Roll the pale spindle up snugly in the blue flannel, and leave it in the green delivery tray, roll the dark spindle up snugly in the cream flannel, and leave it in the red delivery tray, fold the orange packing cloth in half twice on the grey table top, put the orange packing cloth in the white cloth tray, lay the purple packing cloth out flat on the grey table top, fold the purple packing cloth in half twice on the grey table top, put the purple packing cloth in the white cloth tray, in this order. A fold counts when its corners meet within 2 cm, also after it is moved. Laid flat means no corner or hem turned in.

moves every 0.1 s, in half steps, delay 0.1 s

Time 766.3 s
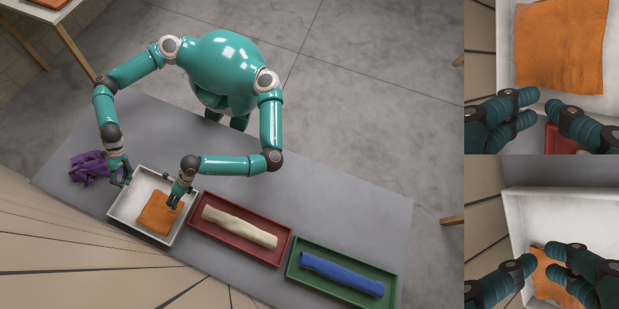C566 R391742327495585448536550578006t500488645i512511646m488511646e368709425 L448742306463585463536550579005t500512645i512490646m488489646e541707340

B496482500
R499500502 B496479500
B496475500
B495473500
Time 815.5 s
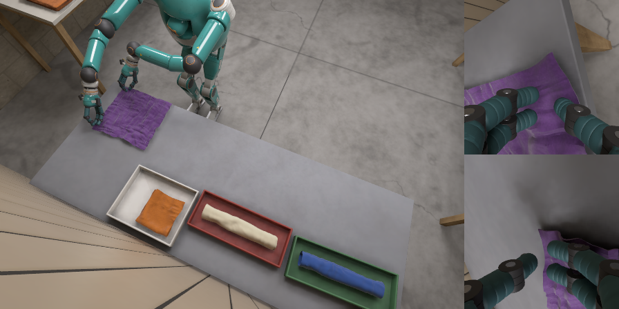C566 R328768416488576436533564569008t500488645i512513648m488512647e340720528 L360767472458585467558553562014t500521649i512489646m488489646e456723472

R510472529504500498500 L530476488502492501500t500492497
R515478548504500498500 L549482481503492500500
R520478565504500498500 L564484475504490501500
R522482577505498497500 L575488471504490501500
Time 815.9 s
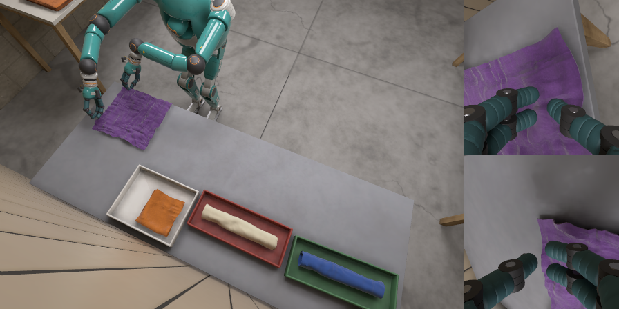C566 R330762422489577437534562570007t500488645i512511647m488512647e333719533 L366762469460585466555553565007t500514646i512489646m488489646e461720469

R526486583505498497500 L582492466503490503500e578496473
R529492585507500498500 L586494464502490501500
R531494582507500498500 L580496467503490500500
R532496575505500497500 L573498467504490501500
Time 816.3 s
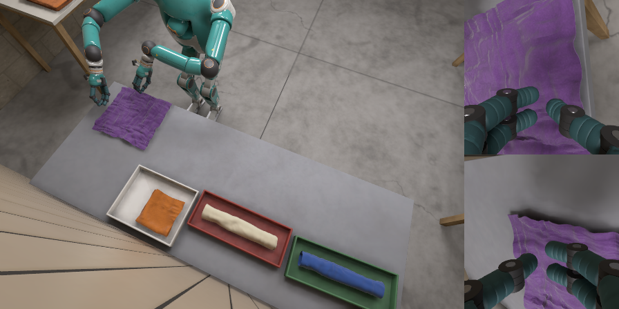C566 R336758441491580440534559573007t500488645i512511647m488512647e322719545 L386760462461585464548552570007t500513646i512489646m488489646e478720463

R530502568505500497500 L565500467504492501500
R532506562507500498500 L559504468503492500500
R538508559507500498500 L555504467502492501500
R542512557507500495500 L553504463502492501500e558490501
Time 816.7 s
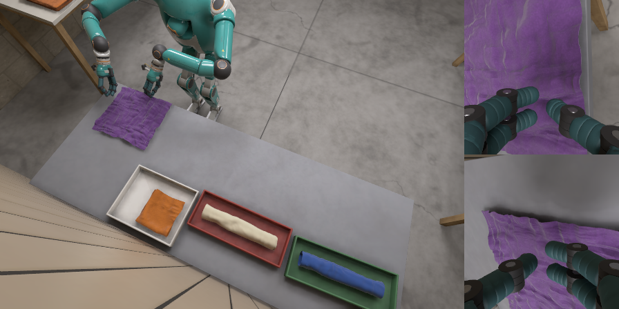C566 R343758454492582443535556575007t500488645i512511647m488512647e316719554 L398760456462585464544550574007t500513646i512489646m488489646e493720462

R541514554507498495500 L550506463502494501500
R538514549507498498500 L545508467503494500500
R536518542 L538510472503494500500
R529514531504500498500 L527506476502496501500
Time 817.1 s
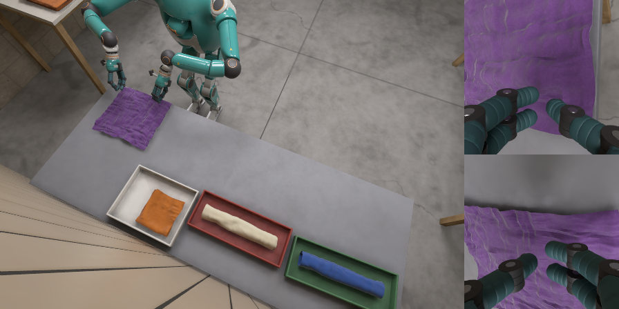C566 R352761467494584447536552578007t500488645i512511647m488512647e314720559 L410761447464586464539550577007t500513646i512489646m488489646e504718462

R521510522 L519506482502496501500
R510506510
L503502497
hold
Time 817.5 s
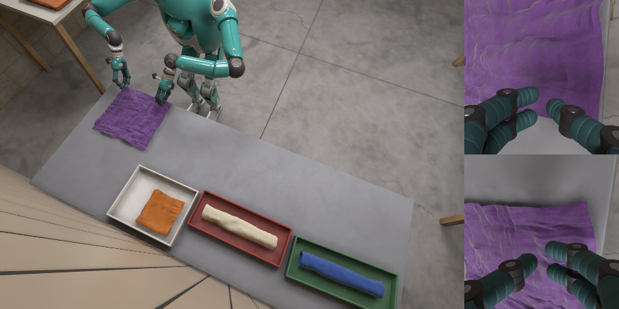C566 R356763471495585448537550578007t500488645i512511647m488512647e314722560 L414762444464586463537549579007t500513646i512489646m488489646e509718463

R500500500
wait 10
R498502499 L500504500
R495506496500498500500 L500506500
R492510494 L500510497
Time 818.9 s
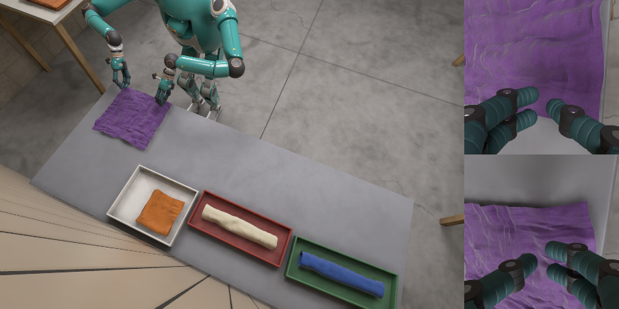C566 R356763471495585448537550578007t500488645i512511647m488512647e314722560 L414762444464586463537549579007t500513646i512489646m488489646e509718463

R491512492500496500500 L500512497
R489514491500494500500 L500516497
R489518491500494500500 L500518497499500502500
R491518492500494500500 L500518497
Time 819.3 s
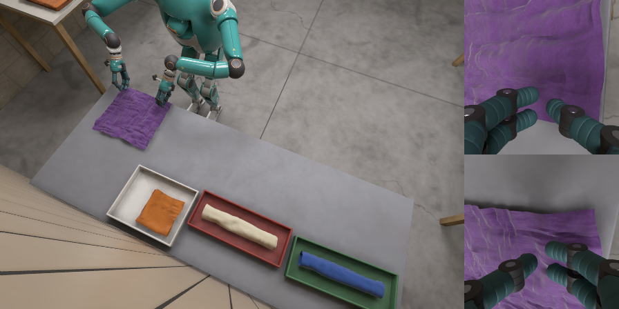C566 R354765470496585448535550579007t500488645i512511647m488512647e314722561 L414764444464586463537549579007t500513646i512489646m488489646e509720464

R494518495500494500500 L498518499
R495520496500494500500 L500518500
R498522499 L500518500
R500518500 L500518500
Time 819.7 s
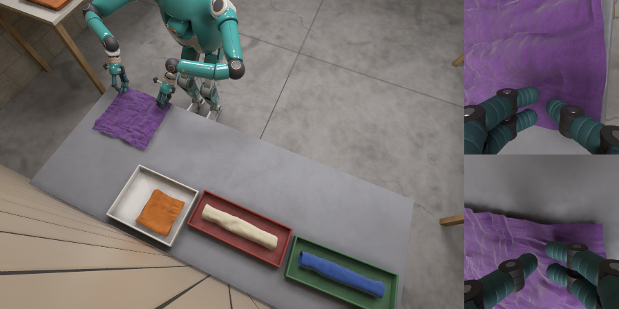C566 R352770468499585448531550581007t500488645i512511647m488512647e314724562 L413769443463585463537550578007t500513646i512489646m488489646e509722464

R500516500 L500516500
R500514500 L500512500
R500510500 L500508500
hold
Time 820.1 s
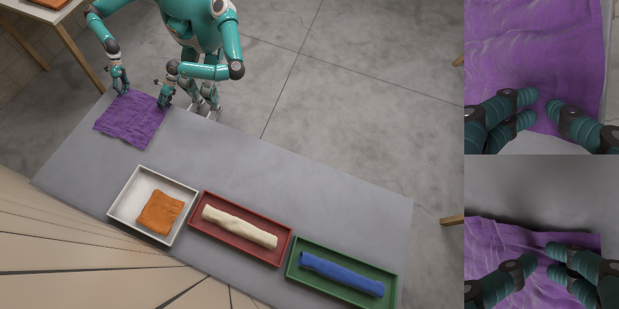C566 R352773468499585448530550581007t500488645i512511647m488512647e315725562 L413772443463585463537550578006t500512645i512489646m488489646e509724465

hold
Ri500503501
hold
Ri500504502 L500504500t500503502
R500502500 Lt500504502
R502502501501502498500i500505502 L502504501
R503504505i500505502 L502504504t500505502
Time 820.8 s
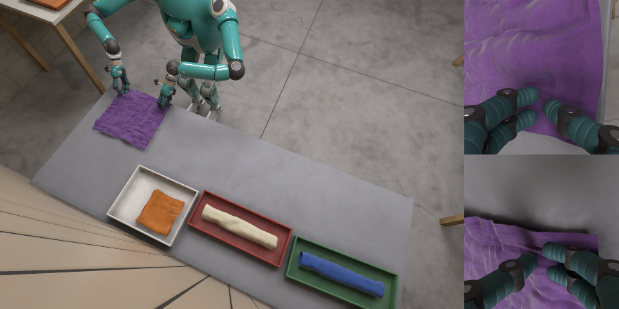C566 R353774468499585448530550581005t500488645i512509646m488512647e315725562 L413772443463585463537550578004t500510645i512489646m488489646e509724465

R504502508500504500500 L503504505
R504502511500506500500i500506503 L505504507t500506502
R504504514500506500500i500507503 L505504509t500506503
R504504514500506500500 L505504509t500507503
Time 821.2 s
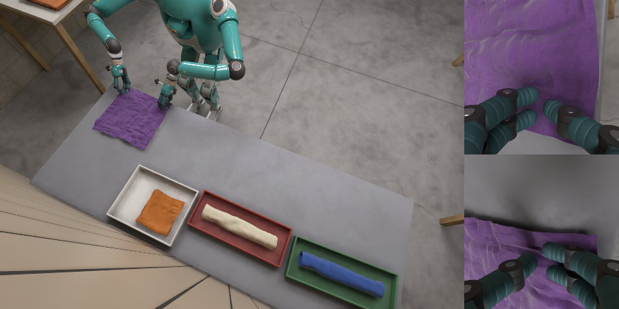C566 R353774470498585448533550580005t500488645i512509646m488512647e315726562 L414772444463585463537550578004t500510645i512489646m488489646e510724465

R504504514501506498500i500508503 L505504509
R506502512501506498500 L507506508t500508502
R506504512501508498500i500509503 L507506508e506494499
R506504512500508500500 L505506509t500508503
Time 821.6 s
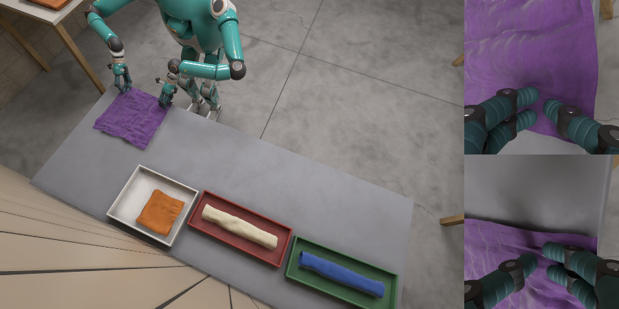C566 R354773473495585448537550578006t500488645i512509646m488512647e314726563 L415772446463585463537550578004t500510645i512489646m488489646e511724465

R506504515500506500500i500509503 L505504509t500509503
R506504515503506500500i500509502 L505504509
R504504514503506500500i500510502 L507506508t500509503
R506504512500506500500 L507506508
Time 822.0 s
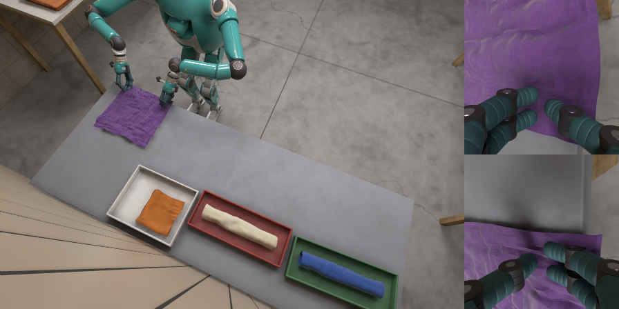C566 R355773475493585449540550577006t500488645i512510646m488512647e314727564 L416772448463585463537550578005t500511645i512489646m488489646e512723465

R504506514500508500500i500509503 L507506508
R504506514501506498500i500509503 L507506508t500509503
R504504511501504498500 L505506507
R504504508501504498500 L505506507
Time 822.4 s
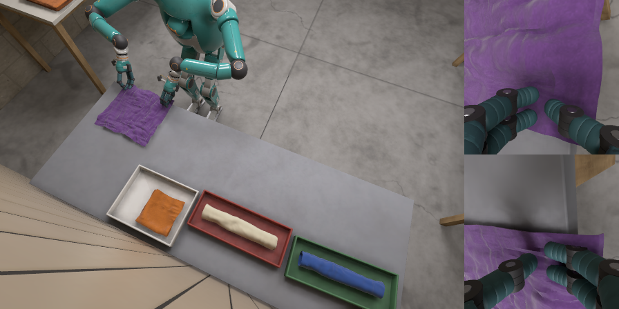C566 R356773477491585448543550575006t500488645i512510646m488512647e314727564 L417772449463585463537550578005t500511645i512489646m488489646e513723465

L503506505t500509503
R502506504
Ri500510504
Lt500509503
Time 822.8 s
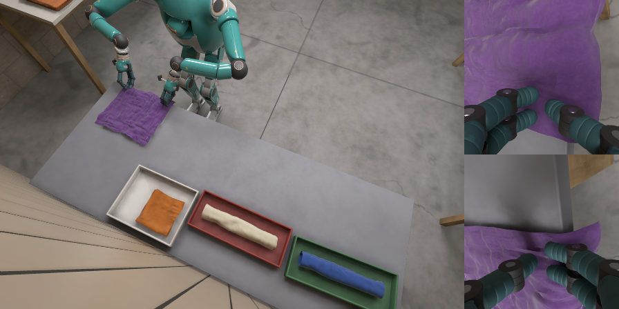C566 R357773479490585449545550574006t500488645i512511646m488512647e314728565 L417772450463585463537550578005t500512645i512489646m488489646e513723465

hold
Lt500510504
hold
Ri500511503 Li500499500
R500498500500498500500i500512503 L502500501500500500500t500510503
R500486500499496502500t500498500i500513503m500501499 L502490501t500511503m500499500
R499472502497490503500i500512503m500501500 L502476501497500500500t500511502i500498500m500498500
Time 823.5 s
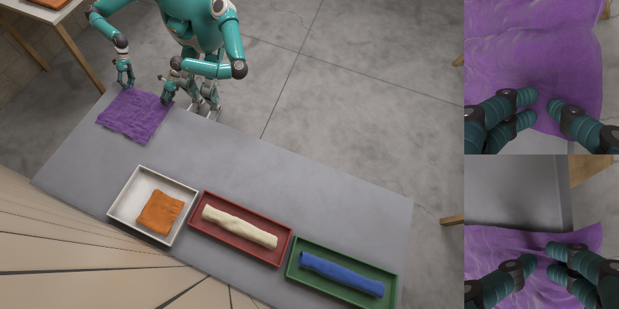C566 R357773479490585449544550574007t500488645i512512647m488512647e314727565 L417771450463585462537551578007t500513646i512489646m488489646e513723465

R499462502496486505500t500498500i500508501m500502500 L502464501496500502500t500507501
R500468503491496498500i500497498 L502468501493500502500t500498499i500498500m500498500
R502482504487512487500t500498500i500493497m500502500 L500484503490500502500t500494497i500498500m500498500
R501492506487524482500i500493498m500502500 L502494507489500504500i500498500m500498500
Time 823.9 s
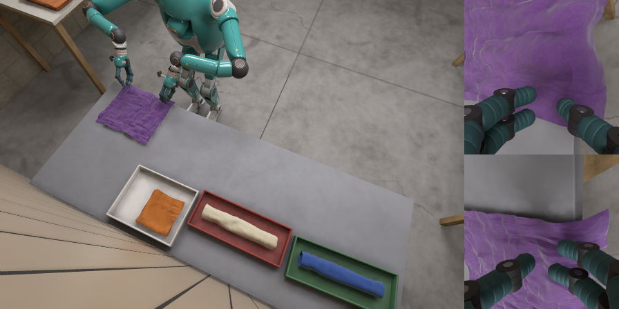C566 R357766479492583445539553575015t500485645i512522649m488513647e312724566 L417765450462583460536553577018t500523648i512487647m488487647e514721465

R501492508485528480500t500498500i500497499m500502500 L505496509488500506500i500498500m500498500
R503494513484528482500m500502500 L507498511488498506500i500498500
R504494514485528483500t500498500m500502500 L508498512489498504500t500501500i500498500m500498500
R505496517485528480500i500501500 L509500515489500504500i500498500
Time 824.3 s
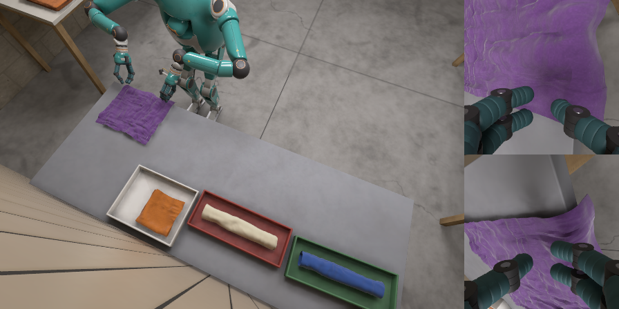C566 R357764481492577437562554557015t500483645i512516647m488515647e312727571 L418764452459578452534562571015t500517645i512485647m488485647e515722466

R506498518485528480500t500498500m500502500 L510500516489500504500i500498500m500498500
R505498519485528480500i500502500e510538523 L512500517489500504500t500501500m500498500
R505498519485528483500m500502500 L512498517489498504500t500502500i500498500
R505498519485528483500t500499500i500502500 L510500516489498504500m500498500e507506503
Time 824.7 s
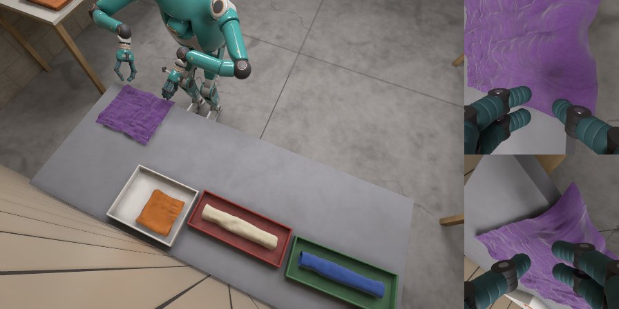C566 R358763485489571431579548537019t500481645i512517647m488517647e313734576 L421764455457572446532568566019t500518646i512483647m488483647e517724467

R506498518485528480500t500498500m500502500 L510500516488498506500
R505500517485528480500i500502500 L510502516489500504500t500502500i500498500m500498500
R507502516487526482500 L510502516489500504500
R506500515484526482500t500498500i500502500m500502500 L508500512489500504500t500502500i500498500m500498500
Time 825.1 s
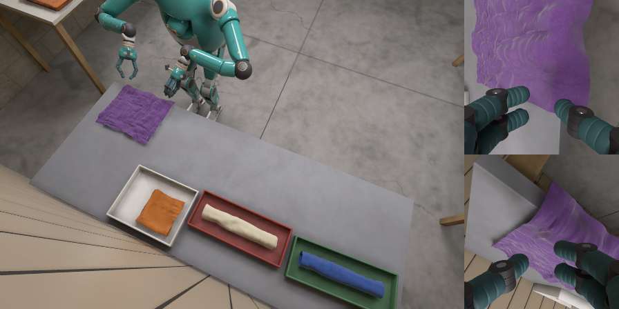C566 R359763488484566427590541517022t500480645i512519647m488519647e316741581 L423763458456567440529574561022t500520646i512481647m488481647e519726468

R504502511485526480500 L507500511489498504500
R504502511485524477500t500498500i500502500m500502500 L505502509489498504500t500502500i500498500m500498500
R502504510483520476500 L505504509491500505500
R502504510483518473500t500498500i500502500m500502500 L505504509492500504500t500502500i500498500m500498500
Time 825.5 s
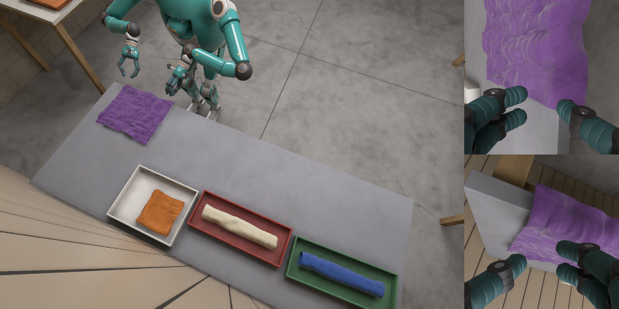C566 R361763491479559422597525493026t500478645i512521647m488521647e321749584 L424763461454559434526580554027t500523646i512479647m488479647e519730470

R502504510483518473500 L505504509492498504500
R504506508483518473500t500498500i500502500m500503500 L505506509492498504500t500502500i500498500m500498500
R502508510484518475500m500502500 L507508508492500504500i500498500
R502506507488514483500 L503506505493500502500
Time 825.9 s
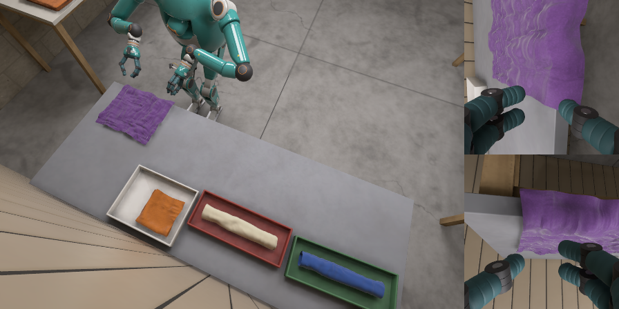C566 R361764493480553418598504478030t500476646i512523647m488523647e326756592 L425764463453554430523584549030t500524646i512477647m488477647e520733471

hold
L500500500
hold
R500502500500500500500t500499500i500501500m500501500 Lt500501500i500499500m500498500
R500504503495506491500 L502504501499500502500
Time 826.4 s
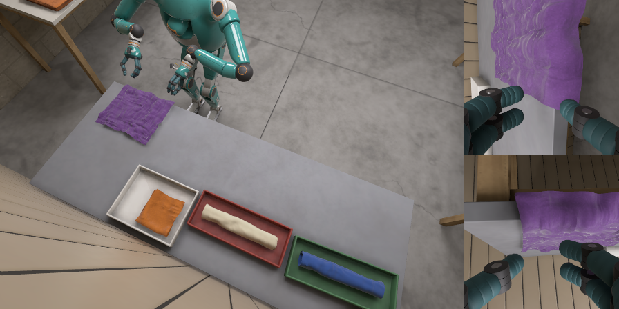C566 R361764493479551417597498474032t500475646i512524647m488524647e329760595 L426765463452552429523585547032t500525646i512476647m488476647e521735472

R502506507488512480500t500499500 L505508504495500503500t500501500i500499500
R504510508484516475500t500498500i500502500m500502500 L505510507492498504500t500502500i500498500m500499500
R504510508483518473500t500499500i500501500m500501500 L504510508492498504500i500499500
R502512507483520473500t500497500i500503500m500502500 L505510507492498504500t500502500i500498500m500498500e501512506
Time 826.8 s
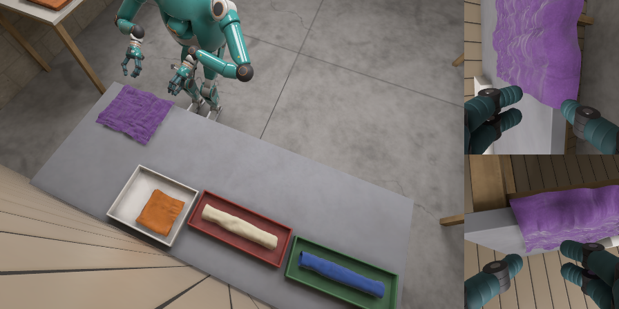C566 R362766494478548415593485468034t500474646i512525647m488525647e333764600 L426766464452549427521587544035t500526646i512475647m488474647e521737474

R502512507483520473500t500499500i500501500 L505510507490500502500
R502510507483518473500t500497500i500503500m500503500 L503510505490500502500t500502500i500498500m500497500
R502510507483518476500t500499500i500501500m500501500 L503512505492500504500t500501500m500499500
R502512507483518476500t500497500i500503500m500502500 L503512505492498504500t500502500i500497500m500498500
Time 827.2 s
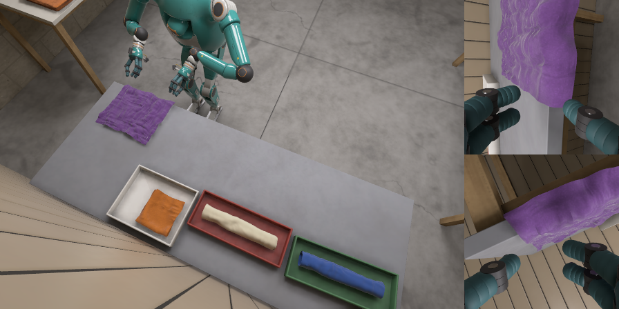C566 R362768496475542413583462458038t500472646i512527647m488527647e344771607 L427768465451543424519590538039t500528646i512473647m488472647e522740475

R503512505483518473500t500499500i500501500 L503512505492498504500i500499500m500499500
R501512506483518473500t500498500i500503500m500503500 L503510505492500504500t500503500i500497500m500497500
R501512506483516473500t500499500i500501500m500501500 L503510505491500505500t500501500i500499500m500499500
R501512506481514472500t500497500i500503500m500503500 L503510505491498505500t500502500i500497500m500497500
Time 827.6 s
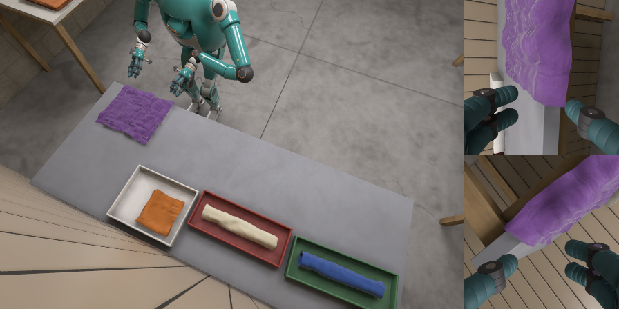C566 R363770497471536411568442454042t500470646i512529647m488529647e356776614 L428770466451536421516593533043t500530646i512471647m488471647e523743478

R501512506480512471500t500499500i500501500m500501500 L502510504492498504500i500499500m500499500
R502512504480510471500t500497500i500503500m500503500 L502510504493500502500t500503500i500497500m500497500
R502514504480510471500t500499500i500501500m500501500 L502512504492500504500t500501500i500499500m500499500
R500514503481510472500t500497500i500503500m500503500 L502512504492500504500t500503500i500498500m500497500
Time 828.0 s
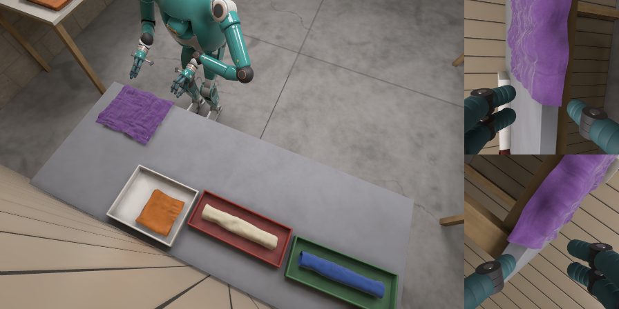C566 R363772498470530409549423458046t500468646i512531647m488531647e367778620 L429772467450530419513595527047t500532646i512469647m488469647e523746480

R499514504481508472500t500499500i500501500m500501500 L502512504492500504500t500501500m500499500
R499514504480510471500t500498500i500503500m500503500 L503512503492498504500t500503500i500497500m500497500
R502516504481510469500i500501500m500501500 L503512503492498504500t500501500i500498500m500499500
R502514504480510471500t500497500i500503500m500503500 L502510504492500504500t500503500i500497500m500497500
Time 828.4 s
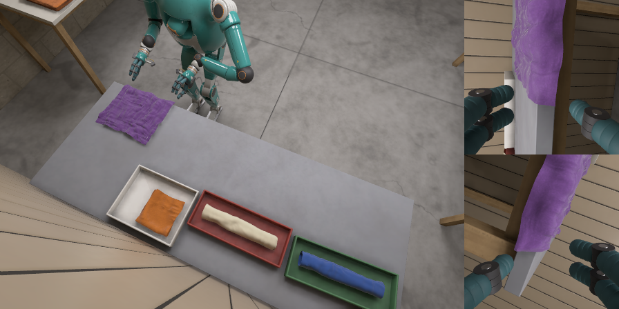C566 R363775499469523408528409468050t500466646i512533647m488533647e379778625 L429775468450524417510597521051t500534646i512467647m488467647e524749483

R500514503480508471500t500499500i500501500m500501500 L502512504492500504500t500501500i500499500m500499500e497508503
R500516503483508473500t500498500i500502500m500502500 L500512503495500503500t500502500i500498500m500498500
R500514503485508477500 L502510501495500503500
R500510503487506482500t500498500i500502500m500502500 L502508501495500503500t500502500i500498500m500498500
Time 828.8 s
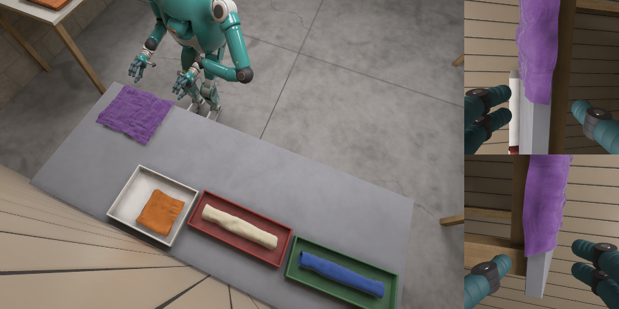C566 R364778499468518407508403479054t500464646i512535647m488535647e392778627 L430777469450518415508598516054t500536646i512465647m488465647e523751484

R502508501490504487500 L502506501496500502500
R500506500496502492500
R498502499500502497500 L500502500
hold
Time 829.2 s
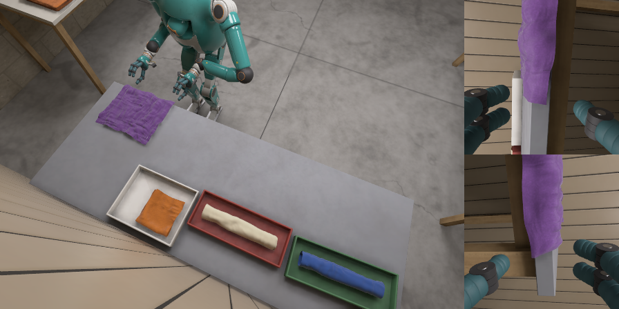C566 R364780500466514407494401487057t500462646i512537647m488537647e399778627 L430778469449514415506599513057t500538646i512463647m488463647e523752485

hold
hold
L498498499
R498500496 L497498495
R498500493 L493498492
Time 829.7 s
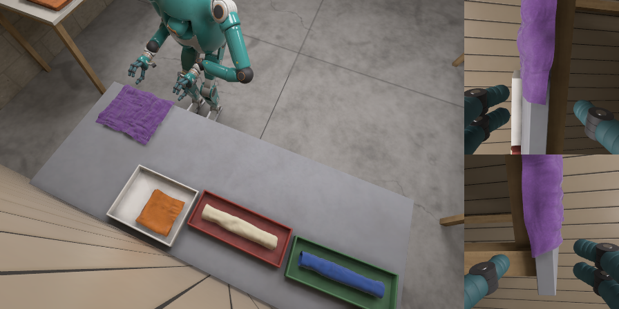C566 R364780500465515407494401487057t500462646i512537647m488537647e399778626 L430778469449515415506599513058t500538646i512463647m488463647e523752485

R498500490 L495498491500498500500
R498500490 L495496491
R496500492 L495496491
R496502492498500499500 L493498489
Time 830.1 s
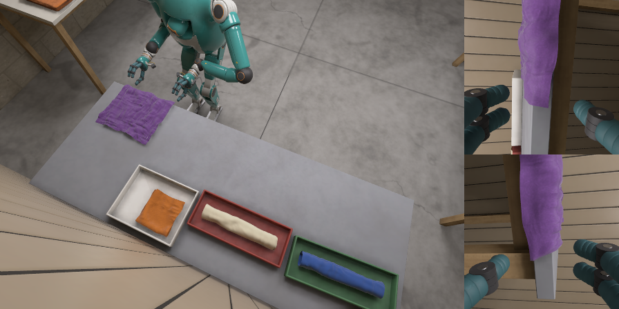C566 R363780498465514407494401487057t500462646i512537647m488537647e398778624 L428778467450515415506599513058t500538646i512463647m488463647e522752484

R496502489 L493498489
R497500487 L495498491
R498498490500498500500 L495498491
R498500490 L495498491
